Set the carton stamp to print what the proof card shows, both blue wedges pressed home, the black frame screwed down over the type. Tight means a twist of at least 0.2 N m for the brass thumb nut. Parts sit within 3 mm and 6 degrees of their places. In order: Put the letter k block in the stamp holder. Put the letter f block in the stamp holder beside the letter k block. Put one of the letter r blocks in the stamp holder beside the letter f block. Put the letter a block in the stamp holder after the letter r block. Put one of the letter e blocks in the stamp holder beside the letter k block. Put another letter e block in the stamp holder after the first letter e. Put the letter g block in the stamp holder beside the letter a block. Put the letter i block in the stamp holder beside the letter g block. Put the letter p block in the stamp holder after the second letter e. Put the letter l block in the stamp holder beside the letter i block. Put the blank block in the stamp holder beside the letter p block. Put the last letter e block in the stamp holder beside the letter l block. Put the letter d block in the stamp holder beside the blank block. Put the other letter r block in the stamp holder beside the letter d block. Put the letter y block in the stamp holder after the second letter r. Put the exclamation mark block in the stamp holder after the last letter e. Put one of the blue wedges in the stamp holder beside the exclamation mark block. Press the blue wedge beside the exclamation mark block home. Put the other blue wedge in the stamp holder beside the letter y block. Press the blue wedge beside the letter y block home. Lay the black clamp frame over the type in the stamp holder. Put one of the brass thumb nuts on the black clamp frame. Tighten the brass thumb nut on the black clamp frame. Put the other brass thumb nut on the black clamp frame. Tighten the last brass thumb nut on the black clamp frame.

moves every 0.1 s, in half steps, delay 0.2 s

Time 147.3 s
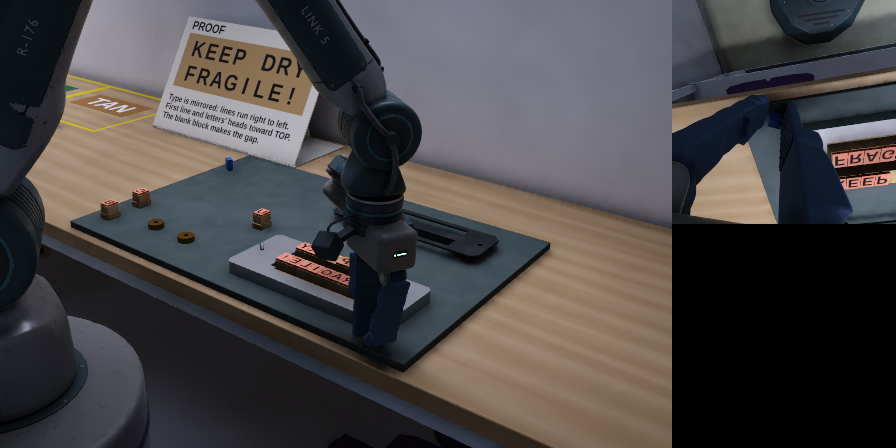C524 R510627446500600500456500590019e451489430

R498496500500500500481
R498498500
hold
hold
hold
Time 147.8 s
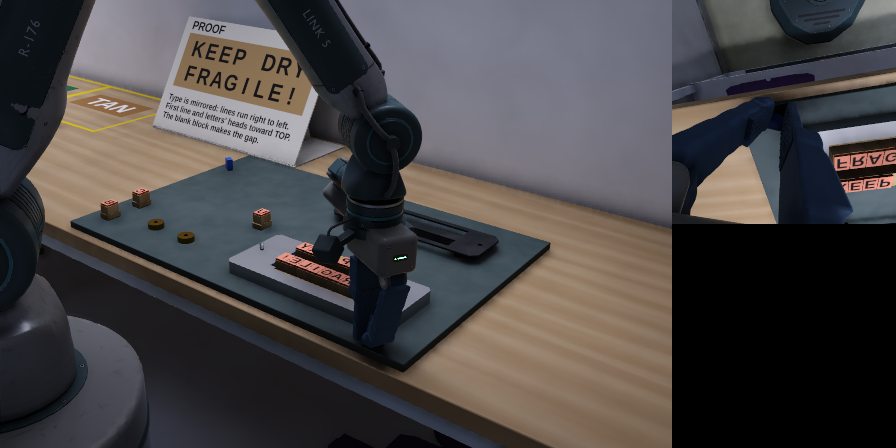C524 R510627446500600500456500590013e452490430

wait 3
R496498500
hold
hold
R496480500
R494460502500502500500
R485432517500512498500
R472422536500526500500
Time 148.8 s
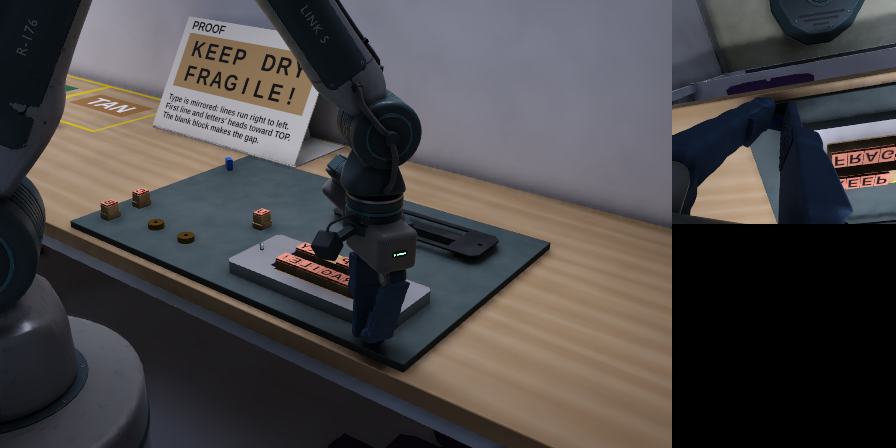C524 R510625446500600500456500590013e451489430

R450444567500546500500
R434478594500566502500
R424498608500574502500
R422500610500576500500
R422498608502576500500
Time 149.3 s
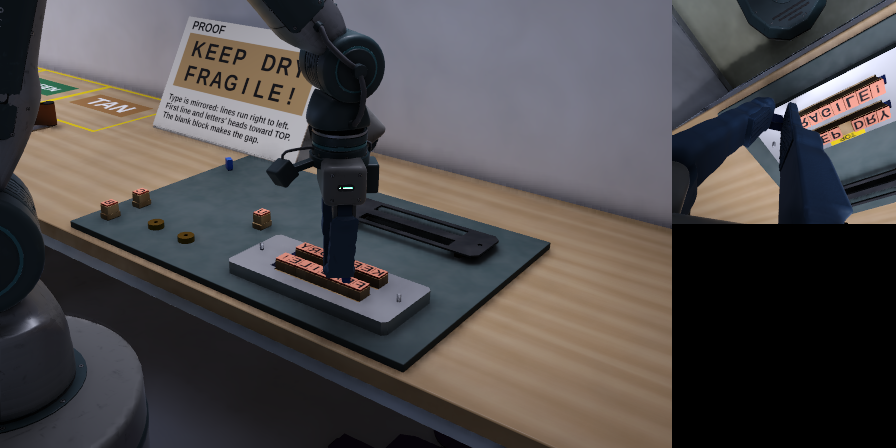C524 R499612462500600499495501600013e436484431

R424500606502574500500
R435512590502562500500
R450524567502546502500
R472534536504526502500
R489536511502510500500
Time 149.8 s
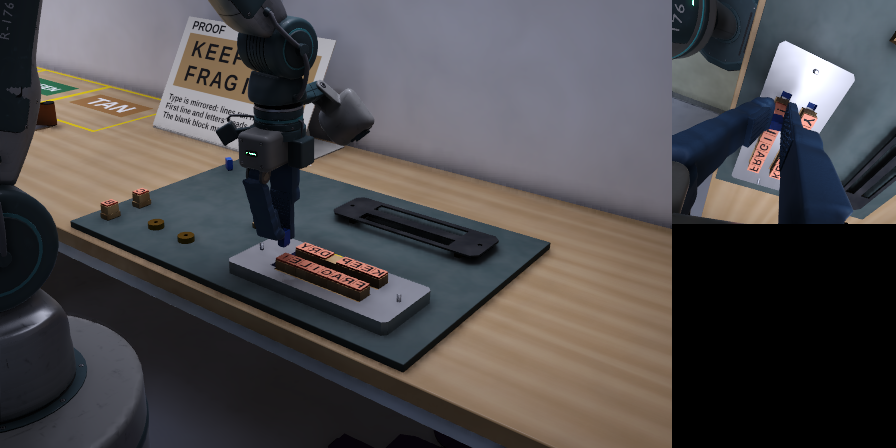C524 R481614489501600499555501583013e431484439

R498524500
hold
hold
hold
hold
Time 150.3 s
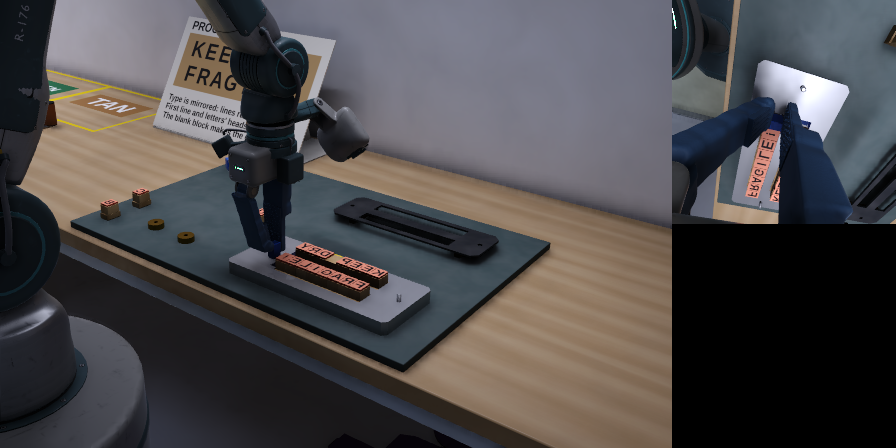C524 R479620492500600500561500579013e434486445

hold
R500498498
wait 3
R502502498
R504508496
R504510496
R502512496
R500510496
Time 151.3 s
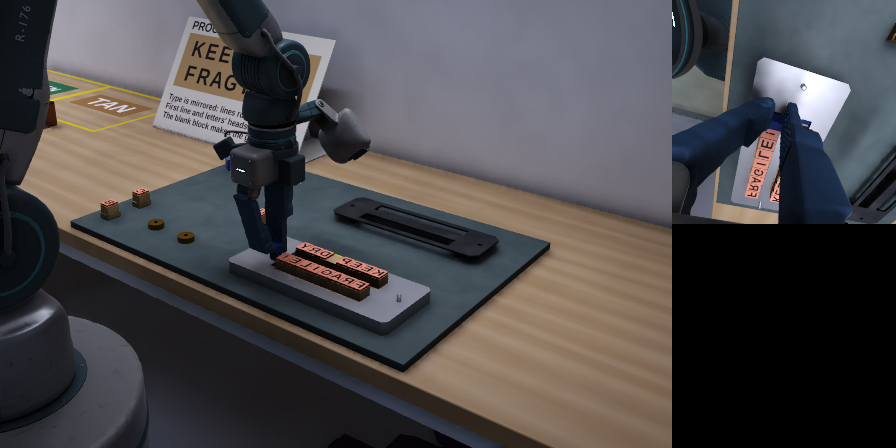C524 R479621492500600500561500579013e435487445

R498510498
hold
hold
hold
hold
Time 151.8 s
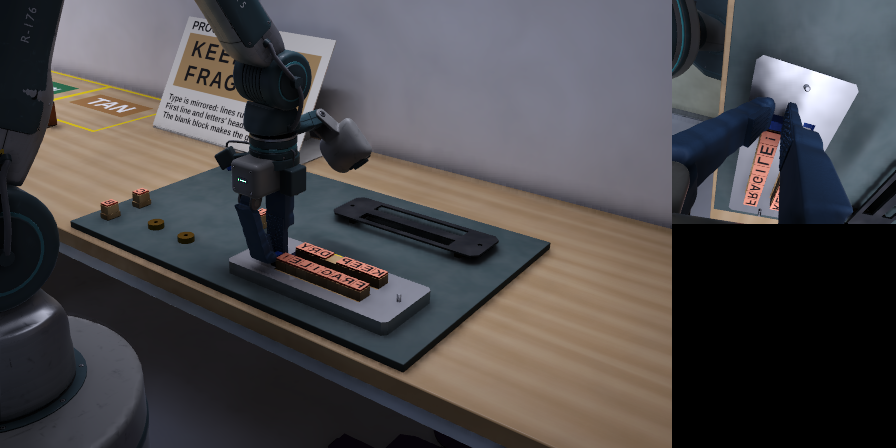C524 R479624491500600500561500579013e436487447

R500498500502500500510
R500498500502500500507
hold
hold
hold
